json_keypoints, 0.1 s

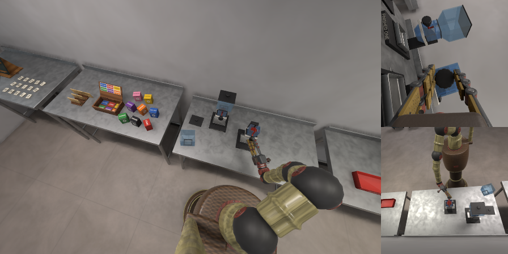R 598 -113 930, 85 50 15, -2 -25 97, 39. Base. Camera 42 207 1928, 47 15 -87, 29 -96 0
{"arm": {"points": [495.4, -173.2, 912.1, 598.2, -105.5, 900.9, 597.3, -120.5, 958.2]}, "base": [0.0, 0.0, 0.000]}

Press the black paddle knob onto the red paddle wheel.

{"arm": {"points": [491.1, -172.8, 912.9, 593.6, -106.2, 905.4, 593.3, -118.9, 953.6]}}
